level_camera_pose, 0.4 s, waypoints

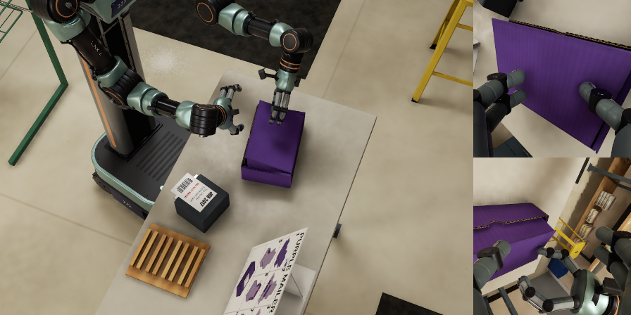R -46 1582 1109, 35 69 63, -14 -63 77, 92, tips 0 -55 146, 12 54 147, -12 54 147. L 64 1629 1119, -26 83 -49, -4 50 86, 58, tips 0 39 146, 12 -36 146, -12 -36 147. Base. Camera 1767, -3 86 51, 100 3 0
R488896527535569563486437577092t500500500i500500500m500500500 L516907530474583451496550586058t500500500i500500500m500500500 B500500500

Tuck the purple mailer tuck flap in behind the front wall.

R489896527535569563486437576093m500501500 L516907530474583451496550586057t500499500i500501500
